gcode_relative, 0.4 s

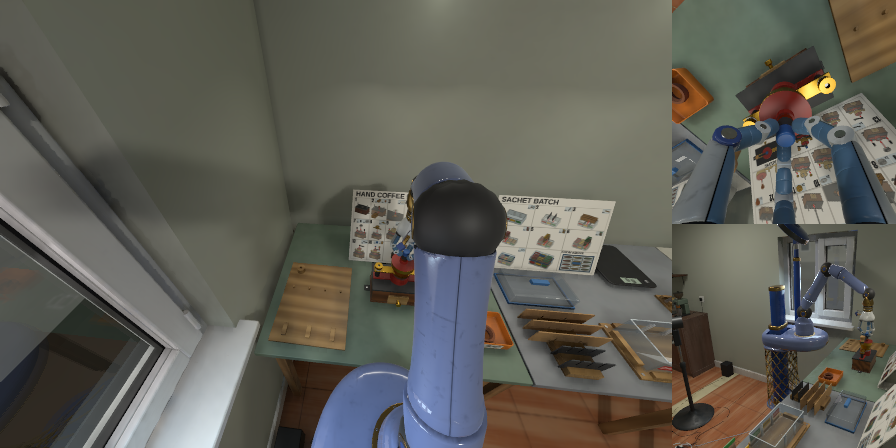R 510 -75 222, 3 -2 -100, 91 40 2, 20, tips 0 -15 146, 16 10 146, -18 10 147. Base. Head 0 42. Camera 24 151 783, 74 0 -67, 0 -100 0

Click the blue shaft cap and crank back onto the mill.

G91 G1 X-7.0 Y1.2 Z45.3 A0.0 B0.0 C0.0 S67.8
M100 (thumb) 0.0 -25.5 0.1
M100 (index) 20.9 11.1 0.0
M100 (middle) -19.8 11.2 -0.2
